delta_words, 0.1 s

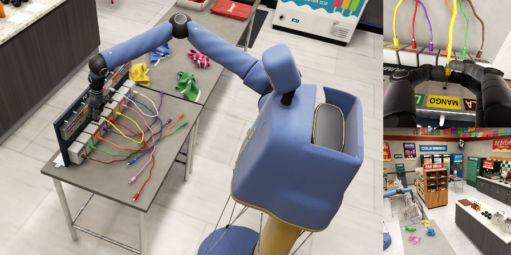R -395 1318 1360, -10 99 3, -27 0 -96, 7, tips 0 -16 159, 15 12 160, -15 15 161. Base. Camera 1547, 5 71 71, 100 -8 0

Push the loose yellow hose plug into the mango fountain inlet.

R left 7 up 2 away 1 cw 2 tipright 2 close 7t500524482i500481488m500475485 B500500500
